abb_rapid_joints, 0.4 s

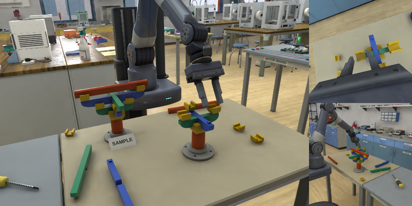R joints -6 29 96 -9 24 13, 583 45 161, 52 0 -85, 0 -100 0, 43. Torso joints 482. Base. Camera 1136 -363 435, -86 34 -38, 38 92 -4
MoveAbsJ [-6.3,29.1,96.0,-8.7,23.7,13.3], vmax, fine, tool0;
g_MoveTo 42.5;
Set_torso [482.2];
Set_base [0.0,0.0,0.0];

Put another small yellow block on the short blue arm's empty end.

MoveAbsJ [-11.4,29.3,88.0,-8.0,39.5,18.2], vmax, fine, tool0;
g_MoveTo 47.5;
Set_base [0.0,-0.1,0.0];
